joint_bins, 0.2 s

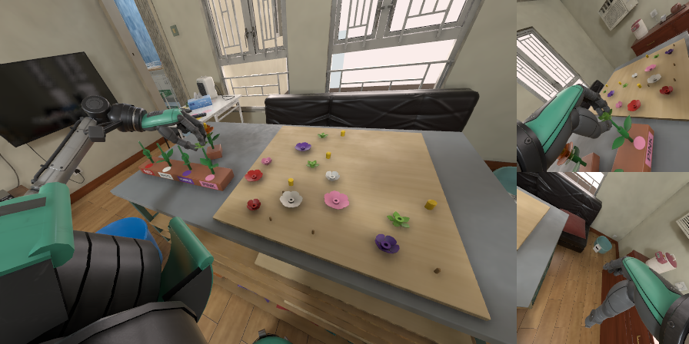R joints 122 73 -65 108 87 -98 34, 482 -323 1134, 0 0 -100, 100 0 0, 96, tips 15 -12 123, 21 106 124, 4 106 125, -13 107 122, -28 104 102. L joints 130 130 -90 105 132 -77 -56, 327 514 1001, 38 -25 -89, -73 51 -46, 14, tips 15 -32 125, 24 -61 126, 6 -62 125, -10 -41 61, -22 -40 55. Torso joints 163. Base. Head 45 30. Camera 166 64 1215, 48 61 -62, 69 -71 -16

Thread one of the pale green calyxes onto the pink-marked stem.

128 128 128 128 128 128 128 255 128 128 128 128 128 128 128 128 128 128 128 128 128 128 128 126 126 128 127 128 127 130 0 128 128 128 128 128 128 128 128 128 128 128 128 128 128 128 128 128 128 128 128 128
